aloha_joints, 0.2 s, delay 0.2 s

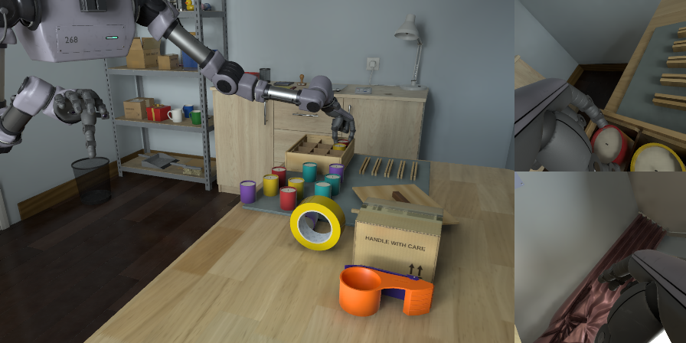R joints -17 9 140 146 36 -149, 475 -245 295, 80 -29 -53, 53 -7 84, 96, tips 15 -12 123, 26 105 124, 5 106 125, -16 106 122, -40 102 103. L joints 28 34 47 -1 -60 59, 507 690 72, 0 -1 -100, -32 -95 1, 25, tips 15 -19 124, 23 -73 125, 5 -45 63, -12 -43 55, -28 -40 51. Torso joints 459. Base. Camera 1226 -632 496, -61 71 -35, 76 65 -2
[0.496, 0.597, 0.827, -0.019, -1.039, 1.036, 0.26, 0.015, -0.019, 0.124, 0.023, -0.073, 0.125, 0.005, -0.045, 0.063, -0.012, -0.043, 0.055, -0.028, -0.040, 0.051, -0.299, 0.157, 2.449, 2.546, 0.626, -2.604, 1.00, 0.015, -0.012, 0.123, 0.026, 0.105, 0.124, 0.005, 0.106, 0.125, -0.016, 0.106, 0.122, -0.040, 0.102, 0.103, 0.459, 0.000, 0.000, 0.000]

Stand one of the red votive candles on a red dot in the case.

[0.496, 0.597, 0.828, -0.019, -1.039, 1.036, 0.12, 0.015, -0.018, 0.124, 0.023, -0.074, 0.125, 0.005, -0.045, 0.063, -0.012, -0.042, 0.056, -0.028, -0.040, 0.051, -0.298, 0.157, 2.449, 2.546, 0.626, -2.605, 1.00, 0.015, -0.012, 0.123, 0.026, 0.105, 0.124, 0.005, 0.106, 0.125, -0.016, 0.106, 0.122, -0.040, 0.102, 0.103, 0.459, 0.000, 0.000, 0.000]
